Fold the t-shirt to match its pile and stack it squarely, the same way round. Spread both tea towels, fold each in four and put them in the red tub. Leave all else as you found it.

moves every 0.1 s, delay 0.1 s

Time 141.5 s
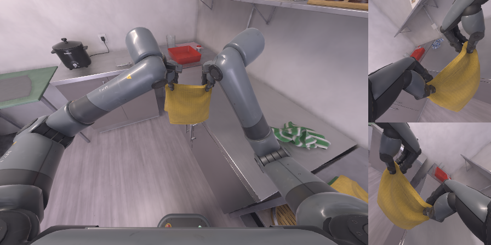C549 R526572364496599514471485595003t518533624i524552625m506552626r487548621e576598293 L492572363504599514470515406002t516466623i524447626m506448626r487452621e410571298 E500549

B500500484
B500500484
B500500483
B500500483
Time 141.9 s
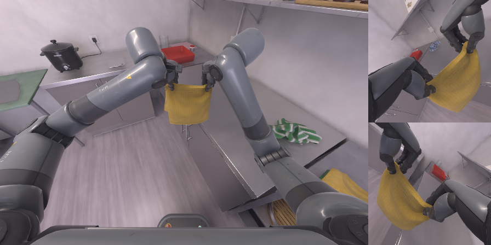C549 R526572364496599514471485595003t518533624i524552625m506552626r487548621e576598293 L492572363504599515470515406002t516466623i524447626m506448626r487452621e410571298 E500549

B500500483
B500500483
B500500483
B500500482
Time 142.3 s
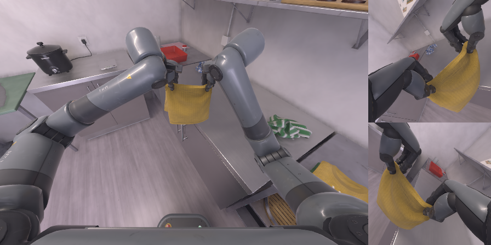C549 R526572364496599514471485595003t518533624i524552625m506552626r487548621e576598293 L492572363504599515470515406002t516466623i524447626m506448626r487452621e410571299 E500549

B500500482
B500500483
B500500484
B500500484
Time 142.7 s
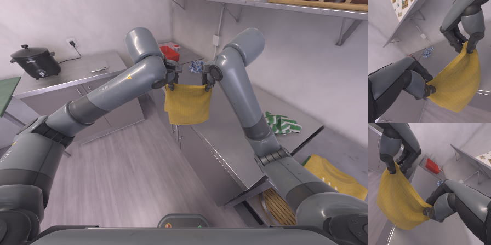C549 R526572364496599514471485595003t518533624i524552625m506552626r487548621e575598293 L492572363504599515470515406002t516466623i524447626m506448626r487452621e409571298 E500549

B500500485
B500500486
B500500487
B500500487
